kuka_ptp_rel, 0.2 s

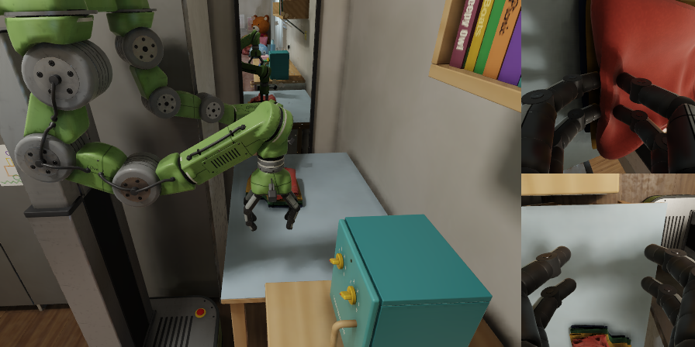R joints -4 -27 78 67 106 163 -70, 443 -174 976, -1 0 -100, -100 0 1, 70, tips 18 -43 147, 18 43 147, -18 43 147, -18 -43 147. L joints 34 12 47 24 159 122 -166, 492 367 828, -1 -43 -90, 0 -90 43, 11, tips 18 15 146, 18 -13 145, -18 -13 146, -18 13 145. Torso joints 760. Base. Camera 407 -785 1444, 2 88 -48, 100 -4 -2

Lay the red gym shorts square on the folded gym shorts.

R: GRIP(70.5)
L: PTP_REL {A1 -0.20, A2 -1.49, A3 1.24, A4 1.20, A5 -0.59, A6 -0.42, A7 0.61}
L: GRIP(29.8)
L: SET_thumb({thumb_x 0.2, thumb_y 2.1, thumb_z 0.2})
L: SET_index({index_x 0.0, index_y -2.8, index_z 0.4})
L: SET_middle({middle_x 0.0, middle_y -2.6, middle_z 0.2})
L: SET_ring({ring_x 0.0, ring_y 2.8, ring_z 0.4})
